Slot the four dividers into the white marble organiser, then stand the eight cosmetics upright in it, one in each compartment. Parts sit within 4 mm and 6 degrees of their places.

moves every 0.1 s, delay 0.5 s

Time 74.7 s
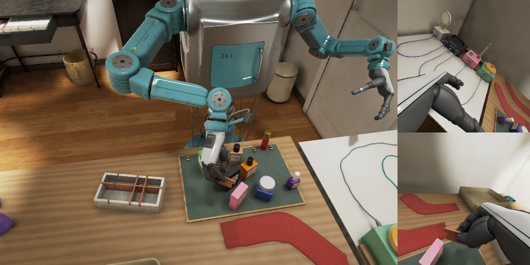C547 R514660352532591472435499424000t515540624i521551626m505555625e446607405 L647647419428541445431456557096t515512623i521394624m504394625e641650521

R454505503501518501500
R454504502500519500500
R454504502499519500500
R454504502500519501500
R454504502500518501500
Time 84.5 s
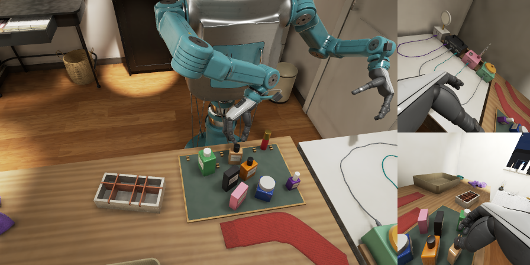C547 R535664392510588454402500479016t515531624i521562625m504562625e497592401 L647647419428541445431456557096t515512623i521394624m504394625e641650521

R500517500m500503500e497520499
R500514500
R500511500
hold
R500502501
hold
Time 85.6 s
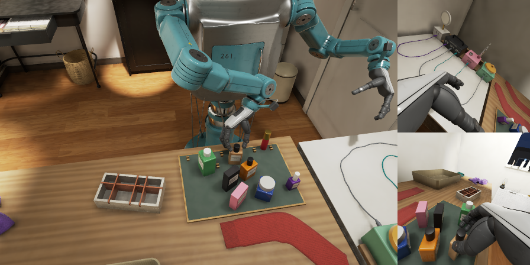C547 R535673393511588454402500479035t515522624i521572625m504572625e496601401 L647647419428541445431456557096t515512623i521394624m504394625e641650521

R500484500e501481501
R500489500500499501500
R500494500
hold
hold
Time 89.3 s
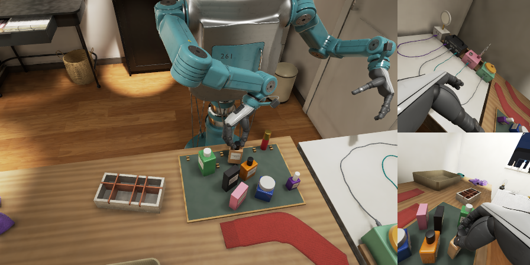C547 R535667392510588454402500478015t515531625i521560625m504562626e496595401 L647647419428541445431456557096t515512623i521394624m504394625e641650521

R487454490
R476465482
R465484475500501500500
R459501471
R456512472500501500500
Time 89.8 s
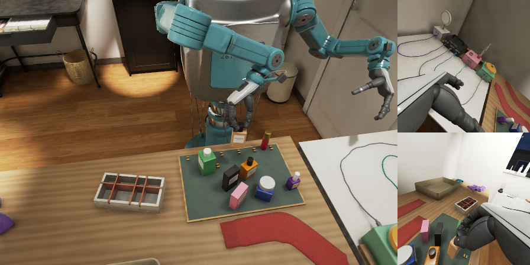C547 R534641392510588454402500478015t515531625i521560625m504562626e494568407 L647647419428541445431456557096t515512623i521394624m504394625e641650521

R455516474
R455517477500501501500
R454517479
R453517481499502500500
R452517484
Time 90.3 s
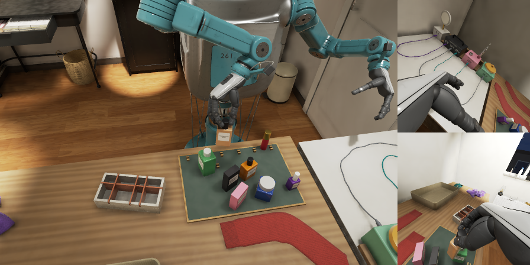C547 R514636378510588454402501479015t515531625i521560625m504562626e473563406 L647647419428541445431456557096t515512623i521394624m504394625e641650521

R451518486500501500500
R451518488e458520512
R454519491500501500500e454530514
R458520493e458533515
R466520496e470530514
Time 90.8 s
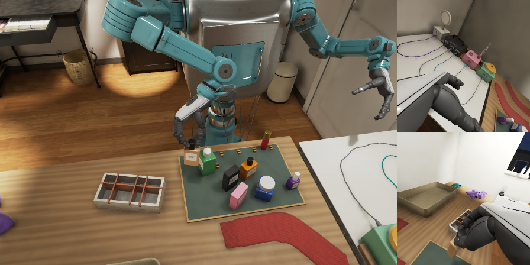C547 R491644368509588454402501481015t515531625i521560625m504562626e451569408 L647647419428541445431456557096t515512623i521394624m504394625e641650521

R476519498499501501500e482522509
R487515499e491514504
R495510499e499506500
R498506500
R499502500
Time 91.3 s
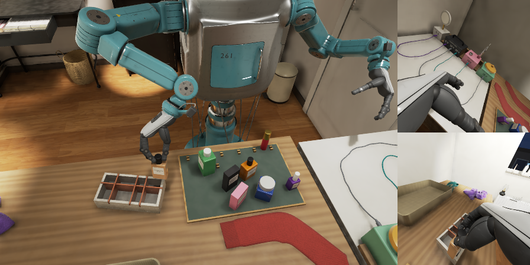C547 R468655364509588454402501482015t515531625i521560625m504562626e430583415 L647647419428541445431456557096t515512623i521394624m504394625e641650521

R500502501
hold
hold
hold
hold
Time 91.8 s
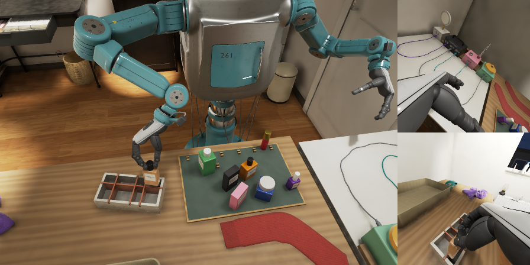C547 R464660363508588453401500483015t515531625i521560625m504562626e427587416 L647647419428541445431456557096t515512623i521394624m504394625e641649521

R500501499502498499500
R499502499504497498500e495505504
R498503499505496498500
R499504499505496499500e493507505
R500505499
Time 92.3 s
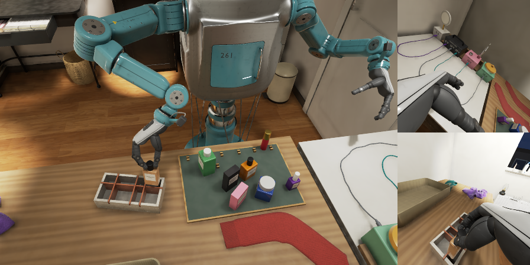C547 R464660363508588453401500483015t515531625i521560625m504562626e428587416 L647647419428541445431456557096t515512623i521394624m504394625e641649521

R500509500
R500513500
R500515500
R500516500
R500515500
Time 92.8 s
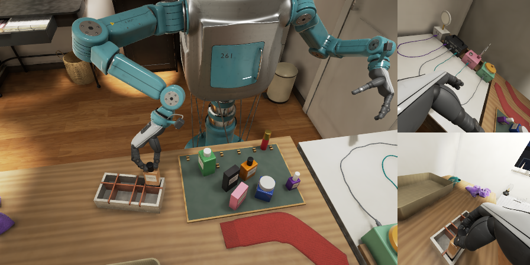C547 R464662363512591461403503478015t515531625i521560625m504562626e425590418 L647647419428541445431456557096t515512623i521394624m504394625e641649521

R500512500
R500509500
R500506500
R500504500
hold
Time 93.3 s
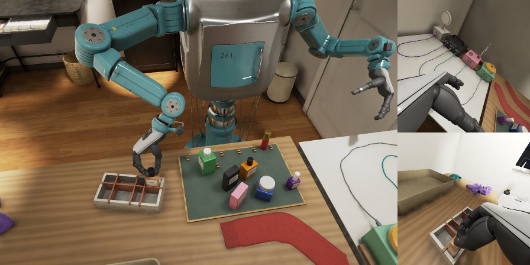C547 R464670363512591461403503478015t515531625i521560625m504562626e426594416 L647647419428541445431456557096t515512623i521394624m504394625e641649521

hold
Rt499502499i500499500m500496499
Rt500501500i500499500m500499500
Rt500499500i500501500m500501500
hold
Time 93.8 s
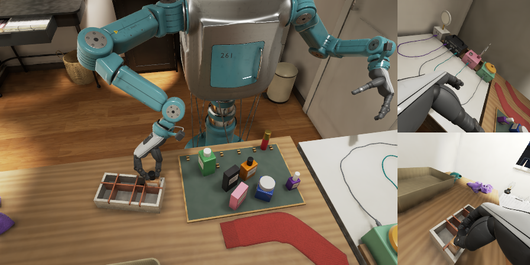C547 R464673363512591460403503478015t515531625i521560625m504562626e427595416 L647647419428541445431456557096t515512623i521394624m504394625e641649521

R500500500t500499500i500502500m500502500
R500498500t500498500i500502500m500503500
R501492501t500495499i500505499m500506499
R503485502t500491499i500510500m500509499
R509477504499499500500t500488499i500515500m501512499
R517473508498497500500t500485499i500517500m501514499
R530476514497496499500t500489500i500511500m500511500e512489492
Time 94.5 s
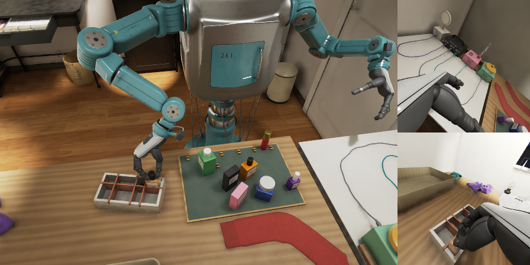C547 R464673363512591461403503478020t515529626i521563626m503564627e427595416 L647647419428541445431456557096t515512623i521394624m504394625e641649521

R541482520496495499500m500506500e520490485
R547490523495495500500e529496479
R549495523495494500500e536502477
R549498523495494499500e542502477
R547499523496494499500
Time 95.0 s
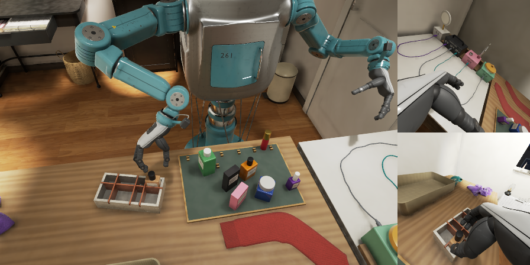C547 R472662367514590458403503474055t515512624i521582625m504582625e428590415 L647647419428541445431456557096t515512623i521394624m504394625e641649521

R541500520496495499500e544499484
R533502517497496499500e540495488
R523505512498497500500e531497492
R514507507499498500500e522501496
R507504502
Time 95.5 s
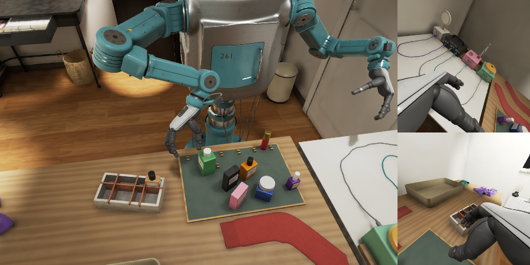C547 R497658379520586452407501464059t515509625i521584626m504584625e448590404 L647647419428541445431456557096t515512623i521394624m504394625e641650521

hold
R500500500
hold
R500501500
R500507500
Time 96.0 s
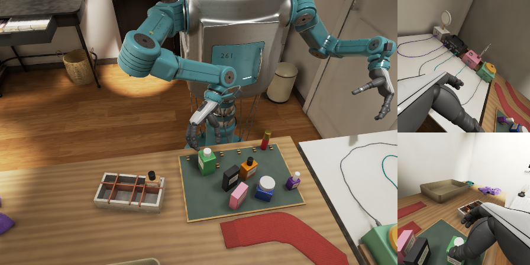C547 R509660384522584450409500460059t515509625i521584626m504584625e463589400 L647647419428541445431456557096t515512623i521394624m504394625e641649521

R500514499
R499521499
R499525500
R500523500
R500519500
R500515500
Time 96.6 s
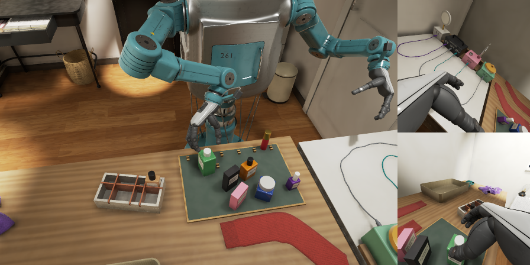C547 R509664384522584450409500460059t515509625i521584626m504584625e463591399 L647647419428541445431456557096t515512623i521394624m504394625e641649521

R500511500
R500505500
hold
hold
hold
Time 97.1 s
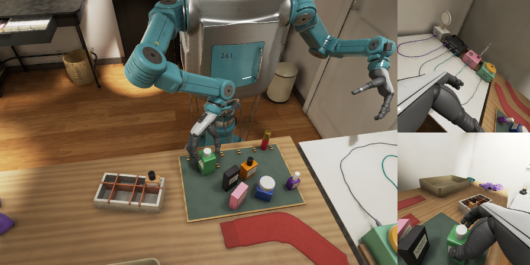C547 R509674384522584450409500460059t515509625i521584626m504584625e465599399 L647647419428541445431456557096t515512623i521394624m504394625e641649521

Rt500506500i500495500m500495500
hold
Ri500495500m500495500
Rt500504500i500495500m500495500
Rt500504500i500495500m500495500
Rt500504500i500494500m500495500
Rt500500499i500499500m500499500
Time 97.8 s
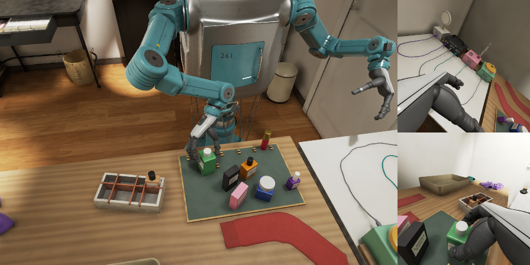C547 R509676384522584450409500459052t515513625i521580626m504580625e466600399 L647647419428541445431456557096t515512623i521394624m504394625e641649521

Rt501507499i500496499m500498499
Rt501514498i500492499m500497499
Rt501518497i499489498m500495499
R499497499m500495499
R498490499500501500500t502518496i499488497m500493498
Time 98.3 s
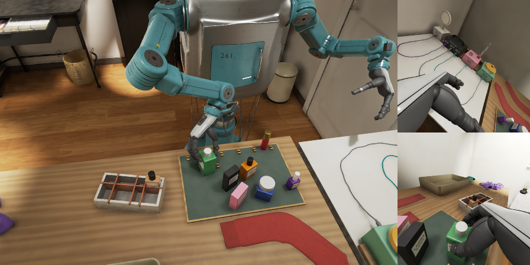C547 R509676384522584450409500459044t515516624i521575626m504575626e466600399 L647647419428541445431456557096t515512623i521394624m504394625e641649521

R494482496500502500500
R489477492500504500500t502517497
R482473487500506500500i500488498
R476471482499508500500
R471471479499510500500
R467472477500511500500
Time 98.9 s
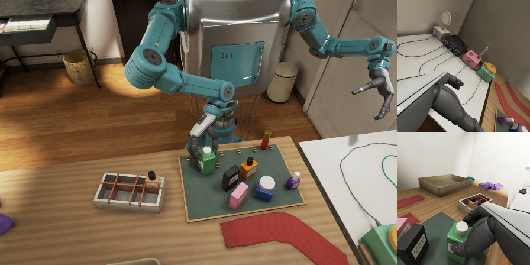C547 R507672383522584450408500461040t515519624i521574625m504574625e464597399 L647647419428541445431456557096t515512623i521394624m504394625e641649521

R466472476500511500500
R466473475500511500500e474482514
R466473475500511500500e480483513
R466473476500512501500
R465475475500512501500
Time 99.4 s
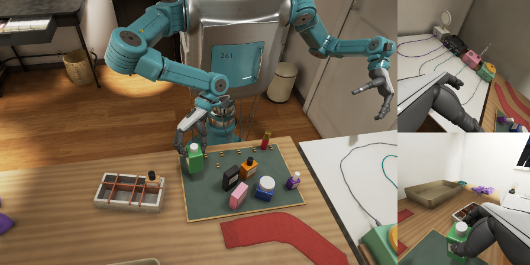C547 R492656372513584447403501477040t515518624i521573626m504574625e450587404 L647647419428541445431456557096t515512623i521394624m504394625e641649521

R464479474499512500500
R467494477499511500500
R475514482499508500500
R485527488500505501500
R493529495
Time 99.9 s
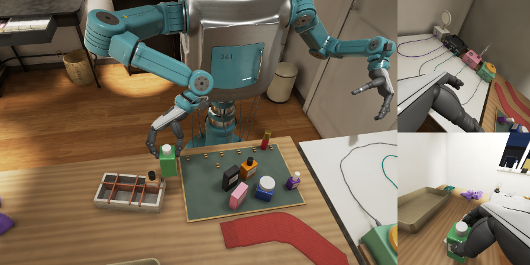C547 R475643360502584446400500496040t515518624i521573626m504574625e438579411 L647647419428541445431456557096t515512623i521394624m504394625e642650521

R499522500
R500514501
R500508500
R501504500
hold
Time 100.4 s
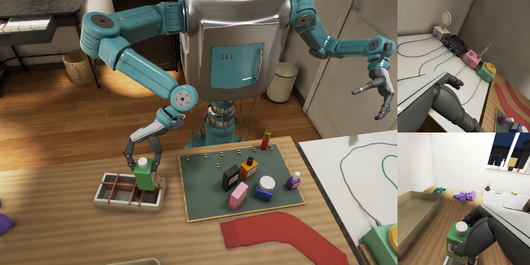C547 R463652352495584446400500509040t515518624i521573626m504574625e436584410 L647647419428541445431456557096t515512623i521394624m504394625e641650521

R500500501
hold
hold
hold
hold
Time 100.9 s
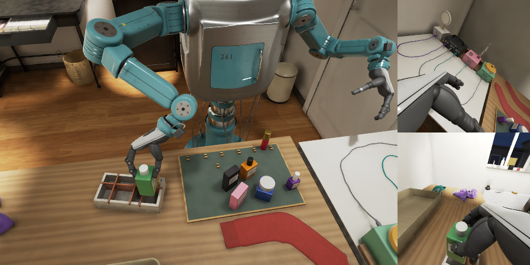C547 R463655352495584445400500509040t515518624i521573626m504574625e437586410 L647647419428541445431456557096t515512623i521394624m504394625e641650521

R500506500499500499500
R500513500
R499516500
R500514500
R500512501
R500511500
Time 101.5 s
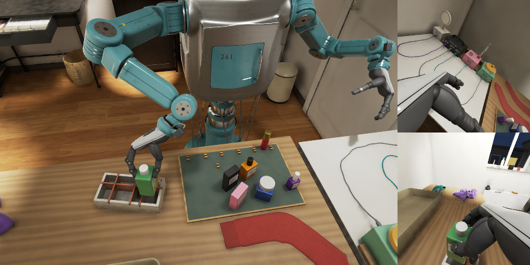C547 R463657352495583445400501509040t515518624i521573626m504574625e437587410 L647647419428541445431456557096t515512623i521394624m504394625e641650521

R500511500
R500510500
R500512501e506503497
R500514501
R500515500
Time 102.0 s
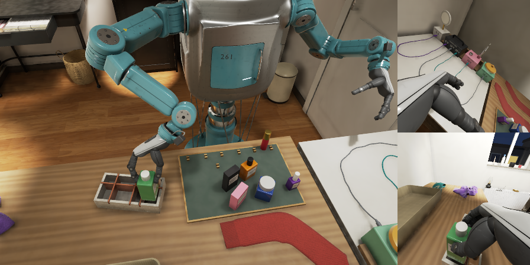C547 R463664352496583445400501509040t515518624i521573626m504574625e438591408 L647647419428541445431456557096t515512623i521394624m504394625e641650521

R500515500
R500512500
R500509501
R500506501
R500503500e498507501
